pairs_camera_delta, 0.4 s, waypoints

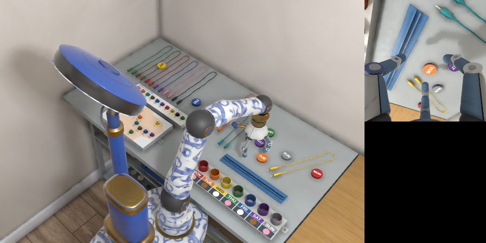R 296 109 1843, -3 69 72, 68 -52 52, 85, tips 0 -53 147, 43 25 146, -43 25 147. Base. Camera 1487, 2 -69 -73

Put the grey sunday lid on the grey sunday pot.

position x=+136 y=+0 z=+20 rotation rx=+0.2 ry=+0.4 rz=-0.4 grip=+2 thumb thumb_x=+0 thumb_y=+1 thumb_z=+0 index index_x=+2 index_y=+1 index_z=+0 middle middle_x=-2 middle_y=+1 middle_z=+0
